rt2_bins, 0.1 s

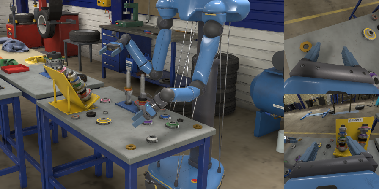R 459 -356 344, 91 28 -31, 30 -95 0, 94. L 672 239 97, 62 -43 -66, -57 -82 1, 71. Base. Camera 1770 1694 815, -59 -75 -30, -79 62 1

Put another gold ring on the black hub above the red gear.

0 128 128 128 128 128 128 0 141 140 124 129 127 135 62 128 128 128
